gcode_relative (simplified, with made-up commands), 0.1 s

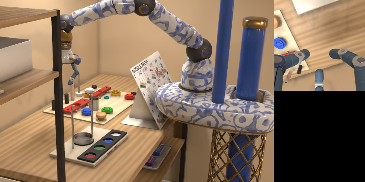R 578 277 218, 7 1 -100, 78 63 6, 44, tips 0 -29 147, 26 15 146, -26 15 146. Base. Camera -262 1713 725, 32 -90 -31, -94 -34 3

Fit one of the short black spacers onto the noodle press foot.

G91 G1 X14.6 Y-15.2 Z-9.7 A0.2 B-0.5 C-1.9 S35.8
M100 (index) -1.9 -0.9 -0.3
M100 (middle) 1.8 -0.8 -0.3
